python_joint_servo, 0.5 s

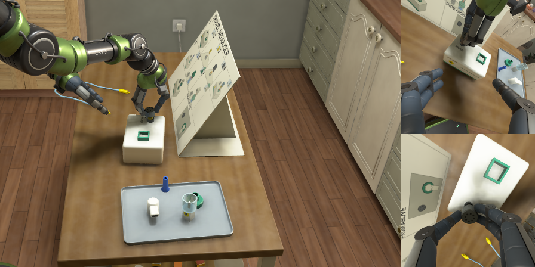R joints -17 27 48 -21 -40 -144, 652 -66 109, -1 3 -100, -99 10 2, 21, tips 0 -19 145, 12 19 146, -12 19 147. L joints -15 -5 83 75 -57 46, 506 -24 152, 56 -43 -71, -27 -90 34, 90, tips 0 54 146, 12 -53 146, -12 -53 146. Torso joints 832. Base. Camera -55 -1148 980, 52 62 -59, 79 -61 6
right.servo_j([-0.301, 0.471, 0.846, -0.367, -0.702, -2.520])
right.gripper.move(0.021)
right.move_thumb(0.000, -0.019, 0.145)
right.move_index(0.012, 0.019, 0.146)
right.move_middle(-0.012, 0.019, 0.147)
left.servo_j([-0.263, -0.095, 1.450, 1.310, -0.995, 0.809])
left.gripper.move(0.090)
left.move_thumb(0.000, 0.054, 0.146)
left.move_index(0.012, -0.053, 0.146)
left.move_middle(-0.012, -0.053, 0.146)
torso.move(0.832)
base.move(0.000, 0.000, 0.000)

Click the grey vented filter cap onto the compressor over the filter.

right.servo_j([-0.292, 0.506, 0.733, -0.376, -0.626, -2.494])
right.gripper.move(0.006)
right.move_thumb(0.000, -0.009, 0.142)
right.move_index(0.012, 0.013, 0.144)
right.move_middle(-0.012, 0.011, 0.144)
left.move_thumb(0.000, 0.054, 0.145)
